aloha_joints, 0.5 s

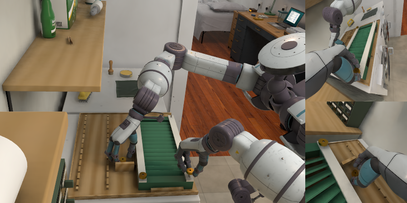R joints 136 25 -98 96 71 -58 49, 815 100 38, 0 1 -100, 86 50 0, 39, tips 21 29 153, 34 88 155, 9 88 155. L joints 124 78 -73 130 98 -64 2, 579 248 96, 0 1 -100, -63 78 0, 19, tips 21 -36 154, 34 -75 154, 9 -77 154. Torso joints 267. Base. Camera 873 1059 825, -14 -87 -48, -99 12 7
[2.160, 1.365, -1.271, 2.274, 1.702, -1.125, 0.033, 0.16, 0.021, -0.036, 0.154, 0.034, -0.075, 0.154, 0.009, -0.077, 0.154, 2.379, 0.436, -1.713, 1.681, 1.244, -1.008, 0.859, 0.33, 0.021, 0.029, 0.153, 0.034, 0.088, 0.155, 0.009, 0.088, 0.155, 0.267, 0.000, 0.000, 0.000]

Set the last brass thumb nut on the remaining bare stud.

[2.161, 1.365, -1.271, 2.275, 1.702, -1.125, 0.033, 0.04, 0.022, -0.046, 0.151, 0.033, -0.070, 0.153, 0.009, -0.074, 0.153, 2.374, 0.437, -1.714, 1.682, 1.236, -1.006, 0.863, 0.32, 0.021, 0.028, 0.153, 0.034, 0.088, 0.155, 0.009, 0.088, 0.155, 0.267, 0.000, 0.000, 0.000]
